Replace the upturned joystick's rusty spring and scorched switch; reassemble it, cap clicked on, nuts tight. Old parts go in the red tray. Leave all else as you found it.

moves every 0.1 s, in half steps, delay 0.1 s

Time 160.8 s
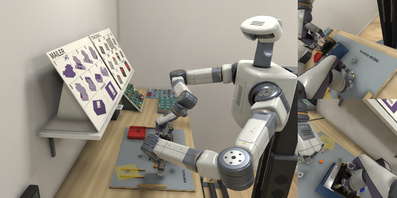C521 R521650518500600499400501507012t515527624i515565625m507544564r490541557l478541552e545600600 L517671477501600500469501405013t515473624i515435626m507456564r491459557l479460551e566611403

R498464500r499501499l500501499 L501440520496540499500
R496464507 L499452523498532499500r500498499
R479460532500494500500e507470535 L502460524498526499500e465482527
R459462560500488500500e519466567 L504460526498526499500
R444480582500488500500e531480583 L503462530498526499500
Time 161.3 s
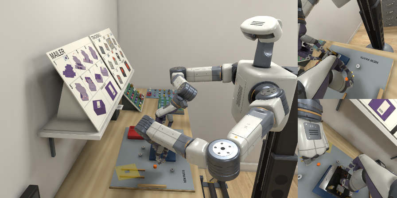C521 R519641520500600500400501506013t515527624i515565625m507545562r490542556l478542551e545595603 L518657482500600498442498419013t515473624i515435625m507455563r490457556l478459551e557607409

R440498591500488500500e541494589 L502466534496526499500
R438512592500486500500e542498580 L503470536496526501500
R440522589500486500500 L503470538498528500500
R441530587500488500500 L505462552498536499500
R443536584498488500500 L505456571496546499500
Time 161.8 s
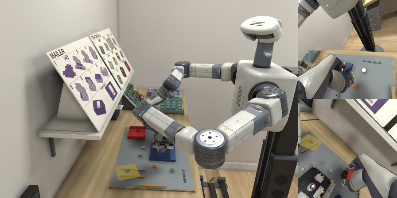C521 R503640543501600500400501493013t515527624i515565625m507545562r490542556l478542551e555593624 L518648491500600495424496435013t515473624i515435625m507455563r490457556l478459551e549604418

R444548582498486500500 L509460584494550501500
R451556576500486502500 L509470584494550501500e454472598
R462562561500486502500 L509482576497552503500e461462594
R471562542500488502500 L507494562497552503500e470454586
R483558525500488500500 L505510544497550503500e477452574
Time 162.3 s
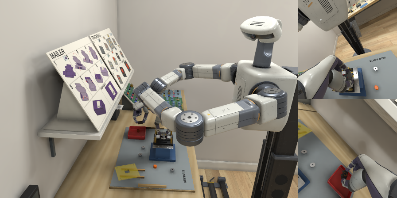C521 R490653563501600500402501481013t515527624i515565625m507545562r490542556l478542551e564597634 L520639511496600492403494475013t515473624i515435625m507455563r490457556l478459551e536597442

R493550512500488500500 L503520528497548503500e485456557
R497528503 L501516512499530502500e493474531
hold
hold
L500498498500500500500
